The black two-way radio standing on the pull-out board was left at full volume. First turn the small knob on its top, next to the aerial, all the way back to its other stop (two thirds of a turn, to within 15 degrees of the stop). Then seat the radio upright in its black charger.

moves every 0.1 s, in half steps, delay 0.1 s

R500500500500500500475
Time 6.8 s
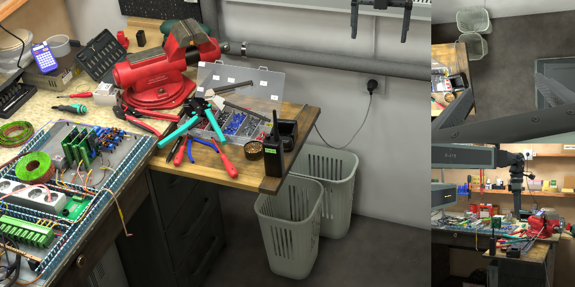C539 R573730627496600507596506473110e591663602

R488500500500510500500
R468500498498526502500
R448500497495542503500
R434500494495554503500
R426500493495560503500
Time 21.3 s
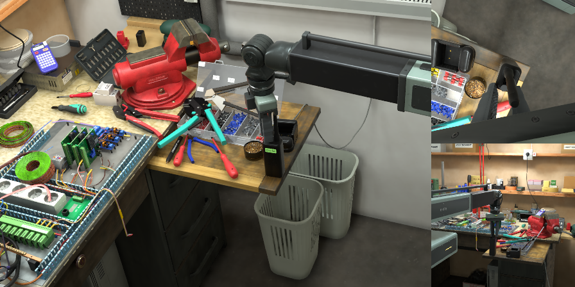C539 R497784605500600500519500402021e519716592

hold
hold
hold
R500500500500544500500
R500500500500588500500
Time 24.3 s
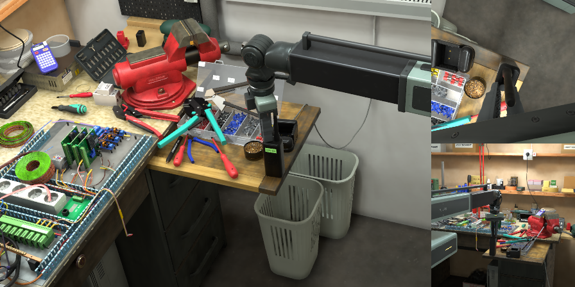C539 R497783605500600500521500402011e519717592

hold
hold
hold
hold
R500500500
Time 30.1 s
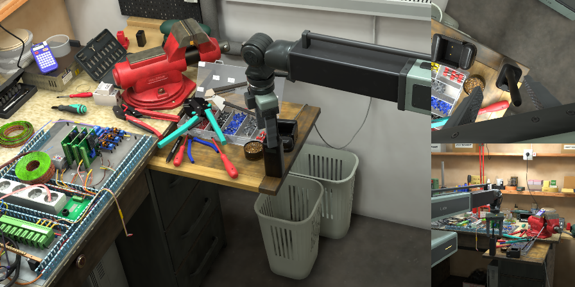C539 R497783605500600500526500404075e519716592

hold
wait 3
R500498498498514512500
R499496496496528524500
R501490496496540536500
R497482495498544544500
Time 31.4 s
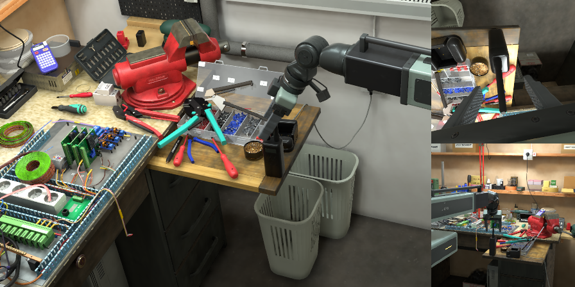C539 R496772604448584514474500403075e550716582

R502446500510514534500
R500468502507506517500
hold
hold
hold
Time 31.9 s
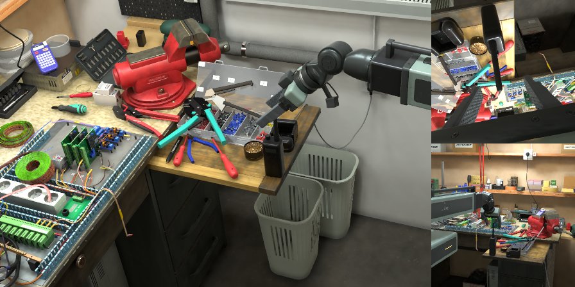C539 R497763604434571525465500406075e562716573

hold
R500506500e500506500
R500518500e500520500
R500534500e500534500
R500548500e498542502
R500558500e495546503
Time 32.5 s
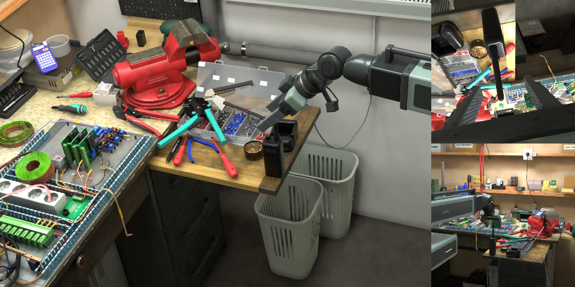C539 R497768604434571525465500406075e562719574

R500556500e496546501
R500554498e498546502
R500552498501500504500e500546500
R500550500e500546500
R500550500e500546502
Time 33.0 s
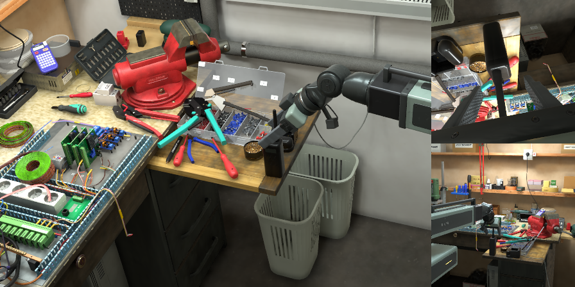C539 R497781604435572524465500406075e561732574

R500554500e500546502
R500554500e498546502
R500552500e500546500
R502546500e502546500
R500538500e507544497
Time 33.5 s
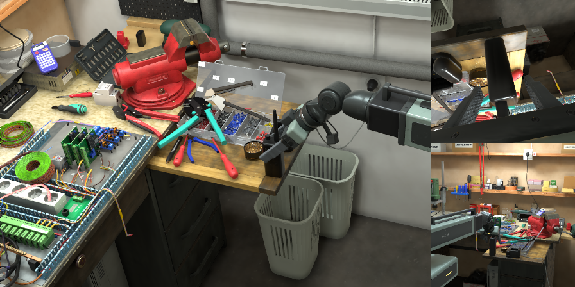C539 R497793604435572524465500406075e561744574

R500522500e504528499
hold
hold
hold
hold
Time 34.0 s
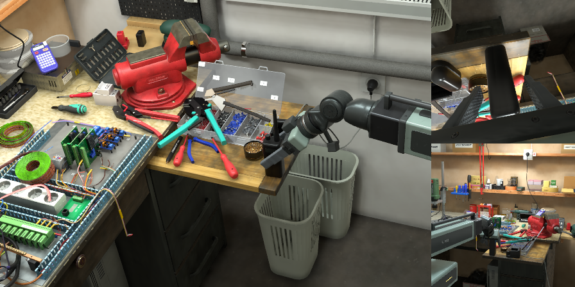C539 R497797604434571525465500406075e562750573

R500500502500500500488
R498500502500500500460
R498500502500500500460
R500500500500500500460
R500500500500500500460
R500500500500500500463
hold
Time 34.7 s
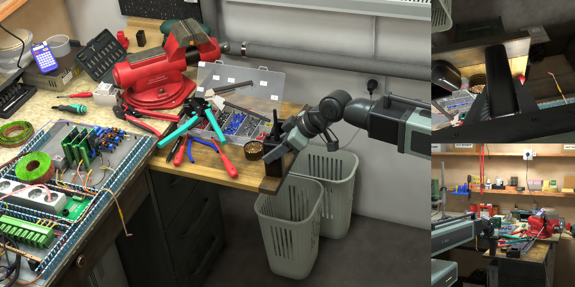C539 R496797604434571525465500406037e562750574

hold
hold
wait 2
R500496500
R500482500e500484502
R500464500e500466500
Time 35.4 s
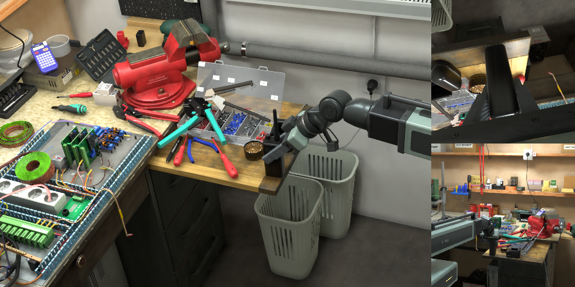C539 R496797604434571525465500406037e562750574

R500450500e502456498
R500442500e507452497
R502442500e507454497
R502448500e502454500
R500462500e496458501
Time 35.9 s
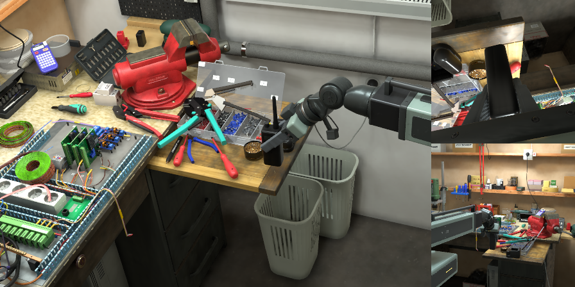C539 R496786604433570525465500406037e562739573

R500480500
hold
hold
hold
hold
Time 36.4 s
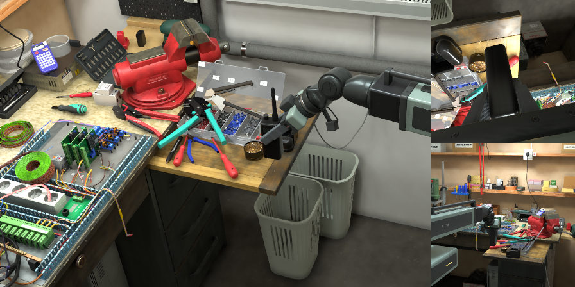C539 R496781604434571525465500406037e562734574

R505500527500498498500
R510500557500496498500
R517502586498496498500
R521500597500496498500
R526498604500496500500
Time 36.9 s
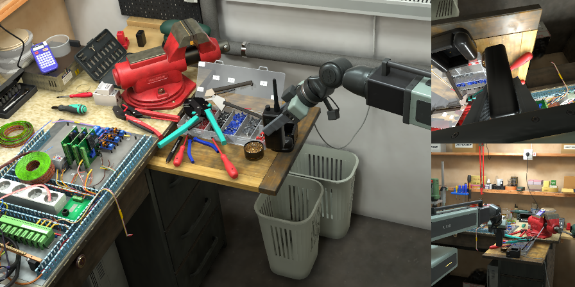C539 R499781617434571523467500405037e563734583

R527496598500496500500
R525496579500496500500
R519496556502498500500
R511498528
hold
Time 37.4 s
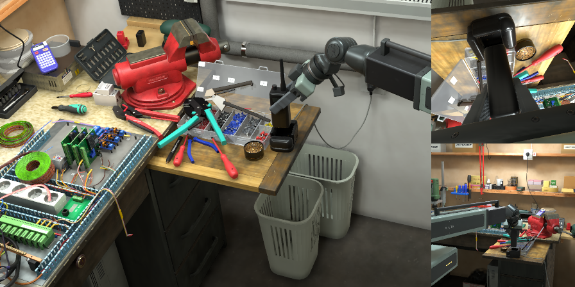C539 R505781638433571521471500404037e567733605

hold
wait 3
R500500500
R500502500500498502500
hold
R500504500
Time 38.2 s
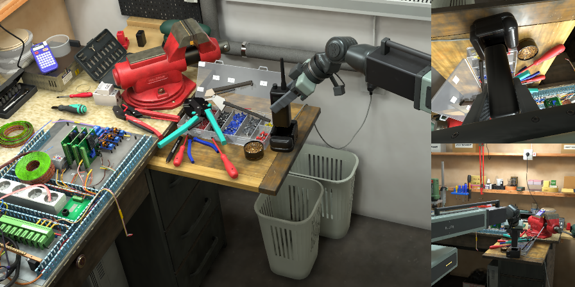C539 R505781638432571521471500404037e567734606

R500504500
R500506500
R500506500
R502506500
R502506500
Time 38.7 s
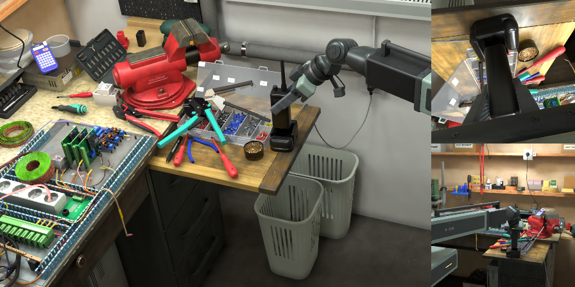C539 R505782638432570520471500404037e567735606

R500508500
R500510500
R500508500
R500508498
R500510498
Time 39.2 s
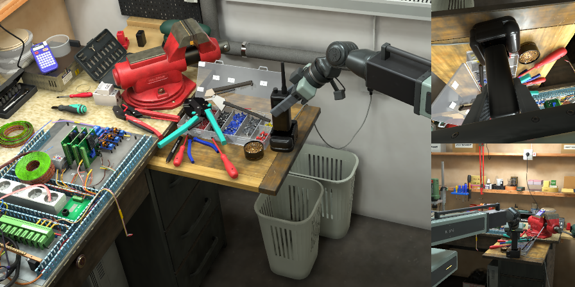C539 R505785638432570520471500404037e568737606

R500510500
R502510500
R500510500
R500510500
R500510500
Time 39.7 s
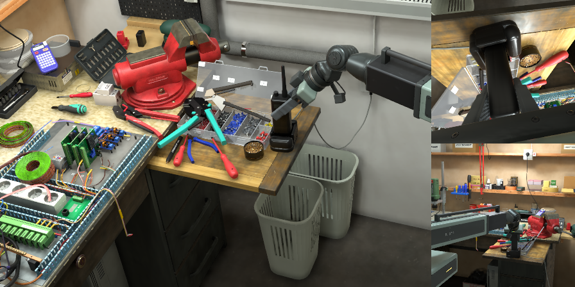C539 R505787638432571520471500404037e568740606

R500510500
R500510500
R500508500
R500508500
R500508500
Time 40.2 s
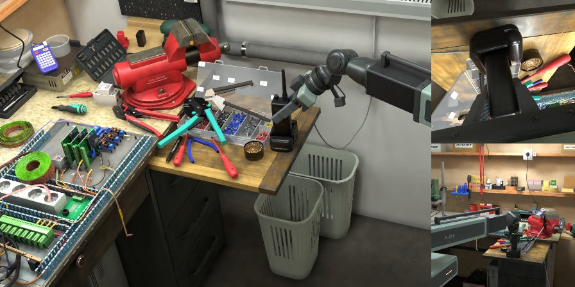C539 R505790638432571520471500404037e568743606

R500510500
R500508500
R500508500
R500506500
R500506500
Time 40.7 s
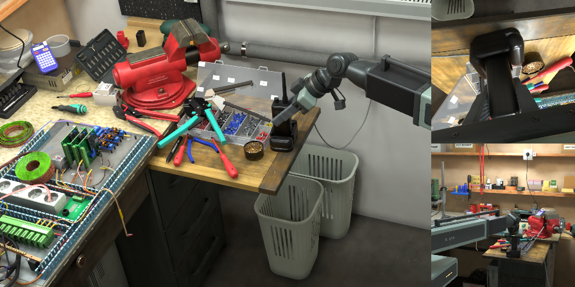C539 R505793638432571520471500404037e568745606

R500506500
R500506500
R500498500
hold
hold
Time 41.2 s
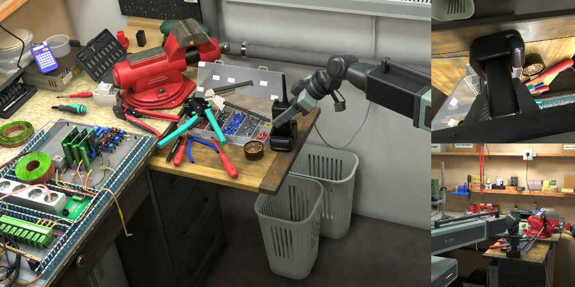C539 R505794638432570521471500404037e568747606

hold
R500500500
R500500500500500500538
hold
hold
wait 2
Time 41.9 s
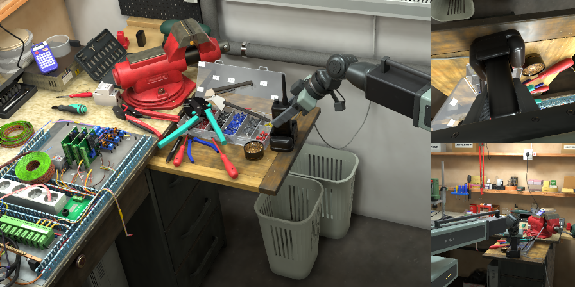C539 R505794638432571520471500404037e567746606

hold
hold
R515500495
R541500487
R567500479
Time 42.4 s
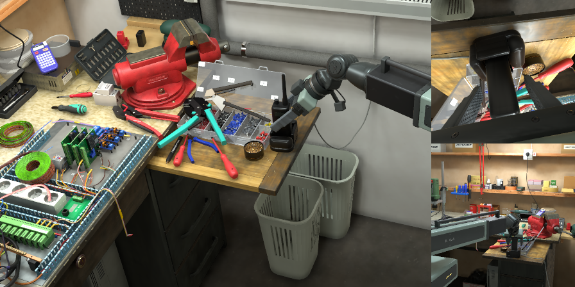C539 R506794638432571520471500404075e568746606

R584500474
R595500470
R597500470
R582502474
R560502482
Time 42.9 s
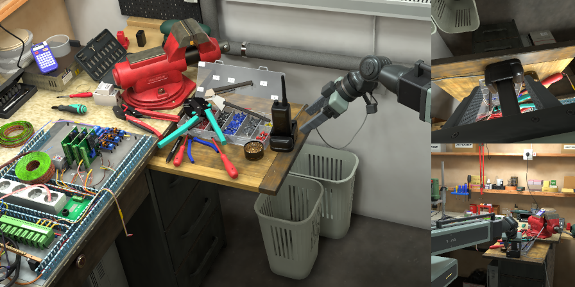C539 R527794631432570521471500404075e588746598

R536502490
hold
hold
hold
hold
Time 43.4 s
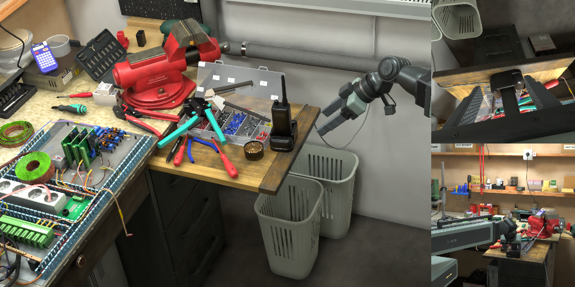C539 R536794629432571520471500404075e596746595

hold
hold
hold
hold
hold
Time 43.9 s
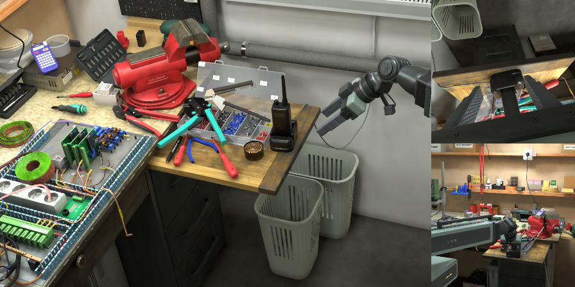C539 R536794629432571520471500404075e596746595

hold
hold
hold
hold
hold
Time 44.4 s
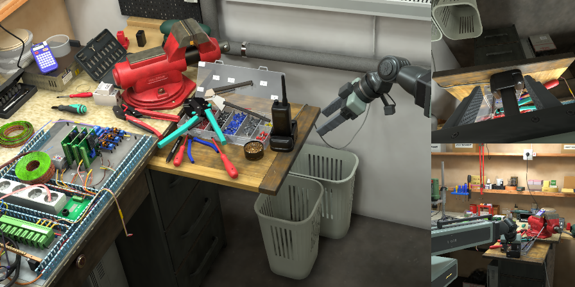C539 R536794629432571520471500404075e596746595

done
